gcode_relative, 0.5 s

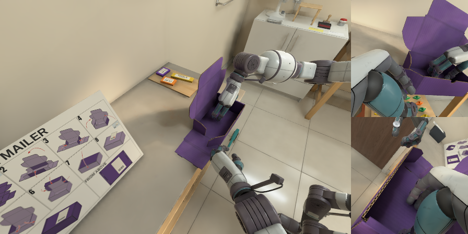R 720 -16 824, 15 1 -99, 0 100 1, 55, tips 21 20 153, 30 96 154, 6 95 154. L 593 190 848, 5 -82 -57, -100 0 -9, 16, tips 21 -39 153, 29 -76 155, 6 -76 155. Base. Camera 581 588 1416, 38 -56 -74, -82 -58 2

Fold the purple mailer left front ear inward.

T1 G91 G1 X0.0 Y0.0 Z0.0 A0.0 B0.0 C0.0 S52.6
T1 M100 (thumb) 1.3 0.6 -0.1
T2 G91 G1 X39.0 Y-48.3 Z2.8 A-3.4 B0.2 C-0.3 S16.0
